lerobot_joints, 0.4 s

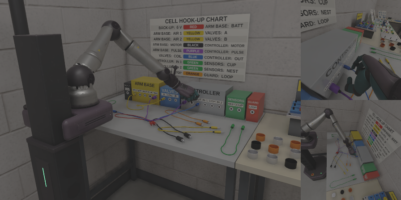R joints -15 59 -41 92 12 2 83, 660 -214 85, 50 6 -87, 13 -99 0, 15, tips 17 26 106, 17 68 108, 6 44 70, -10 41 61, -22 40 55. Torso joints 694. Base. Camera -580 -785 509, 79 54 -29, 56 -83 -4
{"j1.pos": -14.6, "j2.pos": 58.9, "j3.pos": -41.1, "j4.pos": 92.3, "j5.pos": 11.5, "j6.pos": 2.4, "j7.pos": 82.8, "grip.pos": 16, "thumb_x.pos": 16.7, "thumb_y.pos": 26.3, "thumb_z.pos": 106.4, "index_x.pos": 17.1, "index_y.pos": 68.1, "index_z.pos": 107.5, "middle_x.pos": 6.5, "middle_y.pos": 44.4, "middle_z.pos": 70.3, "ring_x.pos": -10.3, "ring_y.pos": 40.9, "ring_z.pos": 60.9, "little_x.pos": -21.7, "little_y.pos": 39.5, "little_z.pos": 54.9, "t1.pos": 694.2, "forward.pos": 0.0, "left.pos": 0.0, "turn_left.pos": 0.0}

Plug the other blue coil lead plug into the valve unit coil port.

{"j1.pos": -16.0, "j2.pos": 44.5, "j3.pos": -30.6, "j4.pos": 111.2, "j5.pos": 1.1, "j6.pos": -13.7, "j7.pos": 72.4, "grip.pos": 15, "thumb_x.pos": 16.8, "thumb_y.pos": 26.2, "thumb_z.pos": 106.8, "index_x.pos": 17.0, "index_y.pos": 67.2, "index_z.pos": 107.8, "middle_x.pos": 6.5, "middle_y.pos": 43.6, "middle_z.pos": 74.3, "ring_x.pos": -9.5, "ring_y.pos": 40.3, "ring_z.pos": 65.9, "little_x.pos": -21.2, "little_y.pos": 38.3, "little_z.pos": 59.1, "t1.pos": 694.1, "forward.pos": 0.0, "left.pos": 0.0, "turn_left.pos": 0.0}
